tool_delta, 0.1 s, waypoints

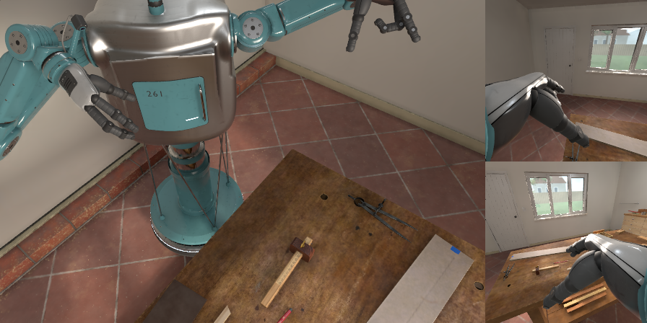R -226 473 522, 73 68 9, 24 -13 -96, 96, tips 15 -12 123, 21 106 124, 4 106 125. L 268 367 607, 7 66 -75, -96 26 13, 71, tips 15 12 123, 16 -105 124, 6 -43 79. Camera 1685, 0 77 64, 100 0 0

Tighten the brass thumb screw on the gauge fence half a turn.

R493500506 L495502506500500500499t500500500i500499500m500500495
